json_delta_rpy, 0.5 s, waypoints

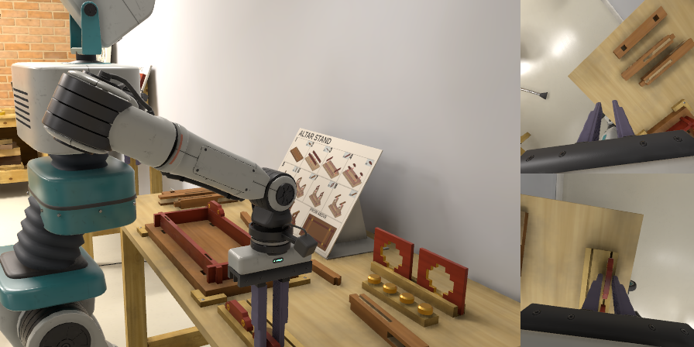R 196 -522 32, 0 0 -100, -99 10 0, 22. L 310 420 157, 0 0 -100, 76 -64 0, 25. Base. Camera -246 -1159 494, 54 81 -22, 84 -55 1

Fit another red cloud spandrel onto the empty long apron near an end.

{"right": {"position": {"x": 0.7, "y": 0.5, "z": 18.0}, "rotation": {"roll": 0.0, "pitch": -0.1, "yaw": 0.0}, "grip": 0.00}}
